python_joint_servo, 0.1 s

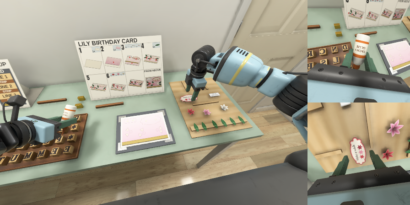R joints 106 41 -79 79 -100 90 -53, 595 -286 45, 0 0 -100, -100 0 0, 63. L joints 91 78 -74 136 46 -48 46, 488 261 109, 67 -32 -66, -43 -90 0, 33. Torso joints 386. Base. Head -10 49. Camera 199 -14 479, 64 -12 -76, -18 -98 0
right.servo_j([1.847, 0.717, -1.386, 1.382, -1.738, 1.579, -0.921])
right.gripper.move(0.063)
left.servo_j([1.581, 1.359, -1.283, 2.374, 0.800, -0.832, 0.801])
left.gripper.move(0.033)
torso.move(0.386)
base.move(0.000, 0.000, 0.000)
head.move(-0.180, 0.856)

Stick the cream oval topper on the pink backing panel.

right.servo_j([1.845, 0.716, -1.388, 1.383, -1.742, 1.576, -0.917])
left.gripper.move(0.023)
head.move(-0.178, 0.857)
